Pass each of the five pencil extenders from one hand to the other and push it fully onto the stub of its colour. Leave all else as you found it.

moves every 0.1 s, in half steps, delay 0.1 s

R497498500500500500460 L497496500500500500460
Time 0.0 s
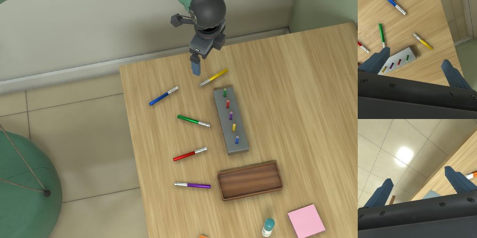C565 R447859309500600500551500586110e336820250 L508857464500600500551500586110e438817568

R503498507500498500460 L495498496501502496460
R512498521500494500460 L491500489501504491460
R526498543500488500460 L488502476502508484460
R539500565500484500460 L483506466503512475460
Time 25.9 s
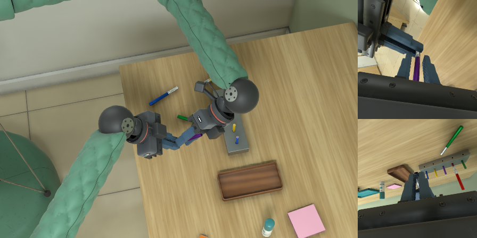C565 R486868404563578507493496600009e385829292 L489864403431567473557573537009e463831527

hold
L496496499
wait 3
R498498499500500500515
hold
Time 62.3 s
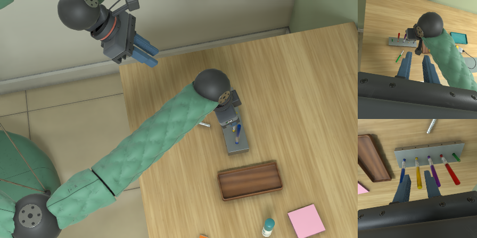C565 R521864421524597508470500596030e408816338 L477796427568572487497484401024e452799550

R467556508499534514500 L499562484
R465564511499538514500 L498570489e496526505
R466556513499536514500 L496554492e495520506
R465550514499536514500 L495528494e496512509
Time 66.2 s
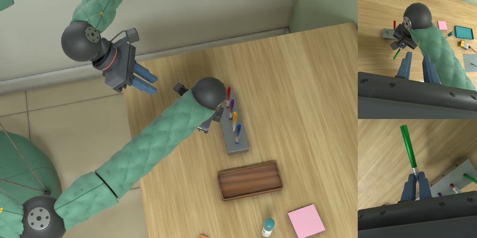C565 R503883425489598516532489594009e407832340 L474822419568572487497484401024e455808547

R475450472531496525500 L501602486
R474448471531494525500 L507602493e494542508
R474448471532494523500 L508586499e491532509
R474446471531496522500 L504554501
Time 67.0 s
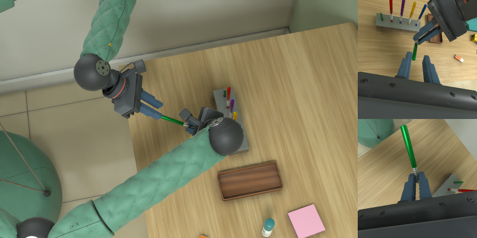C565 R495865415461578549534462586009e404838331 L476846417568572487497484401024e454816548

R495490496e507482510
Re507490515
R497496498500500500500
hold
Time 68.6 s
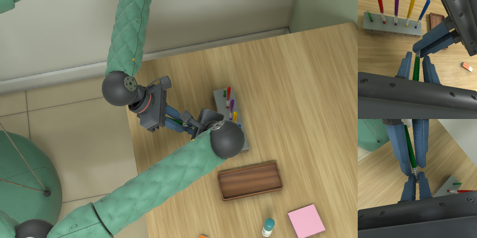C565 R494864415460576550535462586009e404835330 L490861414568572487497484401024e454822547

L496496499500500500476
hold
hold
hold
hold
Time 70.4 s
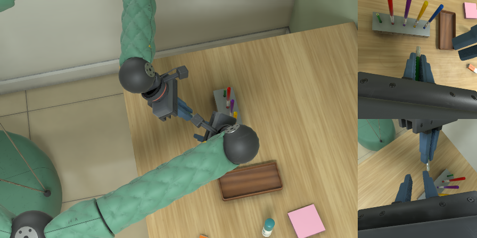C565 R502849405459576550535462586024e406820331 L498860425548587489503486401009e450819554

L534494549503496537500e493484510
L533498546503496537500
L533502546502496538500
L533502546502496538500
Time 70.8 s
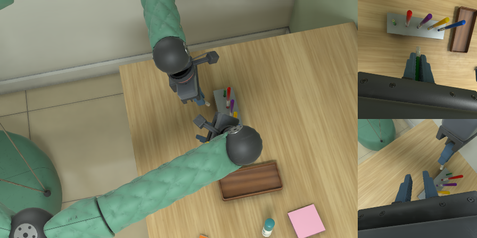C565 R503848404459576550535462586024e406820332 L505860434525596492509489401009e448816557

R496496499 L533502543503496537500
L532506541503496537500
L532508538503498537500
L530510537503498537500
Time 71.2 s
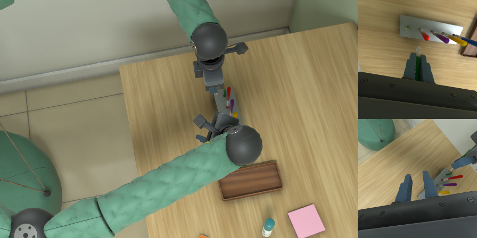C565 R503848404459576550534462586024e406820332 L513862443498600494513494401009e449817555

L530516534503496534500
L526522529503496530500
L518522520502498521500
L507516510502500511500
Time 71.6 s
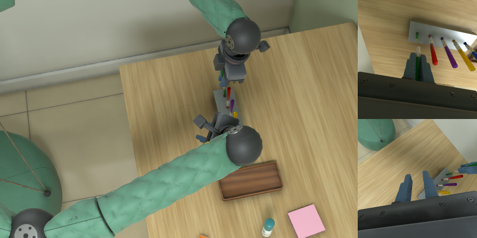C565 R503849404459576550535462586024e406820331 L519867449476597495516499401009e452819550

L499508504501500506500
L497500500
hold
L498496499
hold
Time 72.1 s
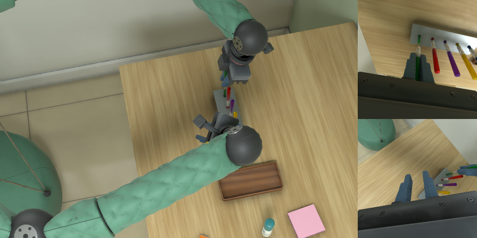C565 R503848404459576550535462586024e406820331 L519868450474596496516500401009e452820550

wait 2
L498498499
L497502500
L497506500
L497506500
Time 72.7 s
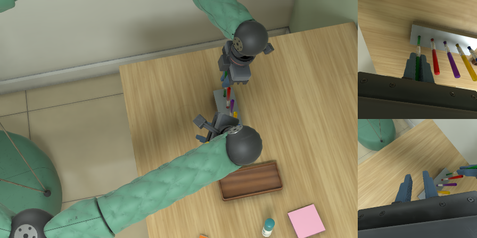C565 R503848404459576550535462586024e406820331 L519870450474596496516500401009e452820550

L498506499
L498506499
L497506498
L496506499e509500487
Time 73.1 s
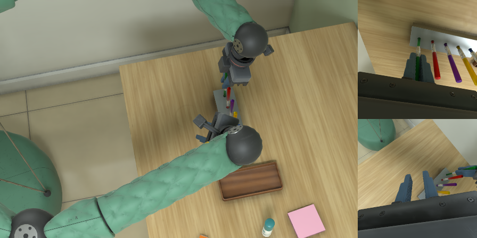C565 R503848404459576550535462586024e406820331 L520872450474596496516500401009e452821550

L496508499e509500487
L498508499e505510489
L498508499e508510486
L498508499
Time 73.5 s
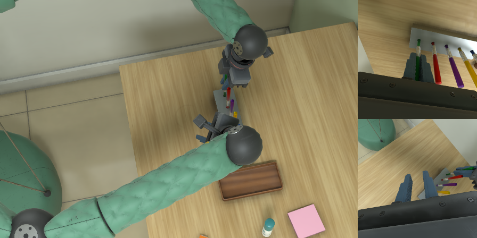C565 R503848404459576550534462586024e406819331 L519874450473596496516500401009e452820550

L498512499
L498512499
L498510499
L498510499
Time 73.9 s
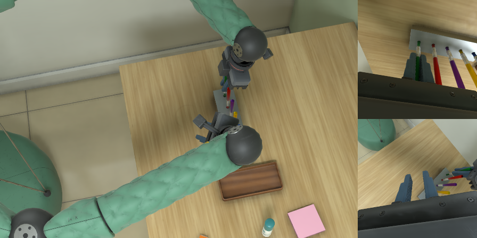C565 R503848404459576550534462586024e406820332 L519876450473596496516500401009e452821549

L498514499
L498518499
L498518499
L498514499
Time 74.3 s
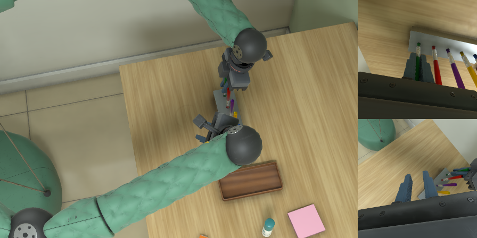C565 R503848405459576550534462586024e406820332 L519878450474596496516500401009e452822549

L498516499
hold
hold
L498498499
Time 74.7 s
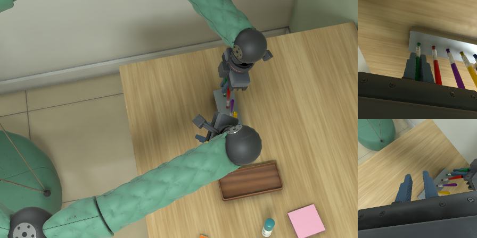C565 R502848404459576550534462586024e406820332 L519878450474596496516500401009e453822549

hold
hold
hold
hold
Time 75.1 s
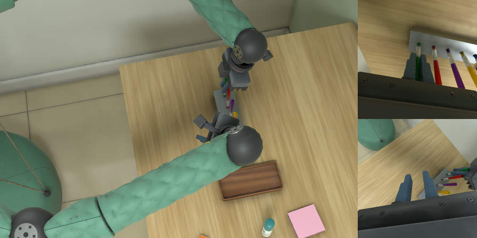C565 R503849404459576550535462586024e406820332 L519878450473596496516500401009e452822549

hold
L498496499
L498494499
hold
L498496499498500499511
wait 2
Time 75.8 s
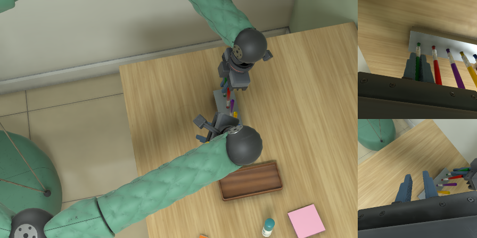C565 R503848404459576550535462586024e406820331 L519878450474596496516500401009e452822550

hold
hold
hold
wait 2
R493498500
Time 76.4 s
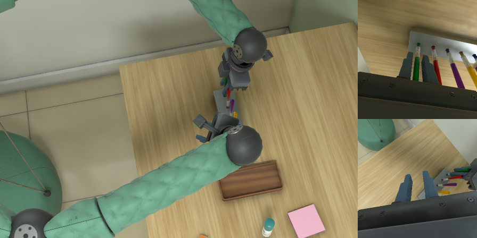C565 R503848404459576550535462586024e406820331 L520878450474596495516500401020e452822550

hold
hold
R497496500
hold
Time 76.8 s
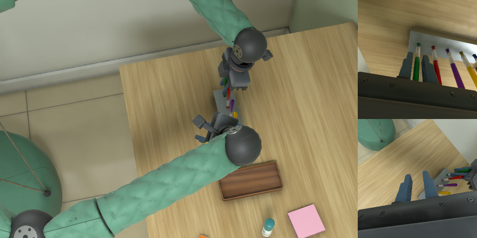C565 R502849404459576550535462586024e406820331 L520878450474596495516500401020e452822550

L497494500
L500482500
L504466501
L512440501
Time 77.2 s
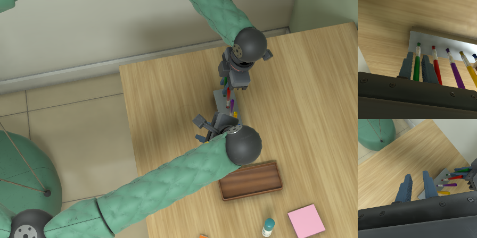C565 R502849405459576550535462586024e406820331 L520876450474596495516500401020e452821550

L518420503
L520408502
L520410502e518478471
L516430502e519480474
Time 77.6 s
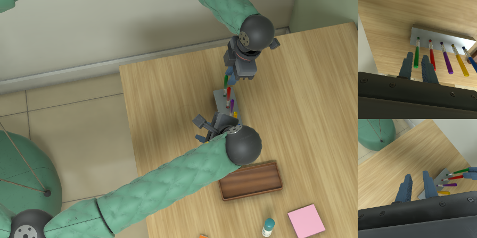C565 R502848405459576550534462586024e406820331 L524860451474596495516499401020e454817547

R496496499500500500540 L510450503501500498540
R496500499500500500540 L502476501503500500540
R497492500500500500540 L500482500500500500540
R496496499500500500540 L497494500500500500540
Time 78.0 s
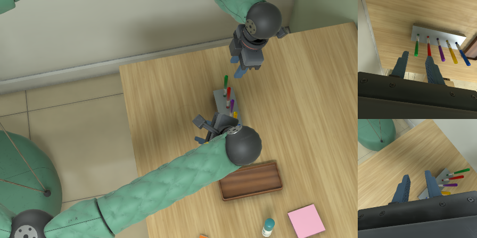C565 R502848405459576550534462586054e406820331 L527851451474597496516500401058e455814546

R496496499500500500540 L497496500500500500540
R496496499501500498527 L497496498500500500523
hold
hold
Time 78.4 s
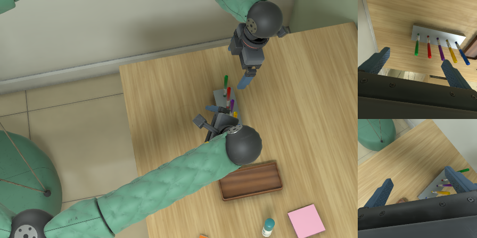C565 R502848405460576551534461586110e406820331 L527851451474596496516500401110e455814546

hold
L497496500
hold
hold
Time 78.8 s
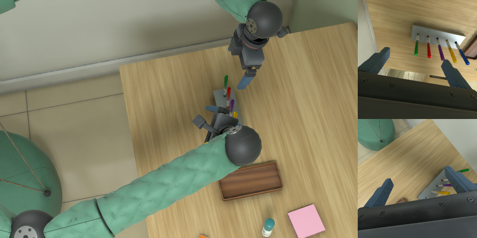C565 R502848405460576551534461586110e406820331 L527851451474596496516500401110e455814546

hold
hold
hold
hold
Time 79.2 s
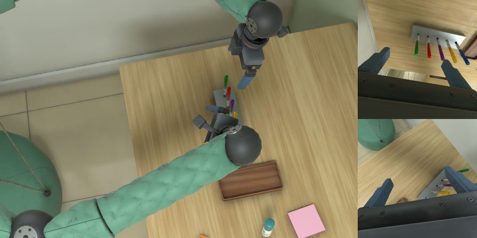C565 R502848405460576551534461586110e406820331 L527851451474596496516500401110e455814546

done
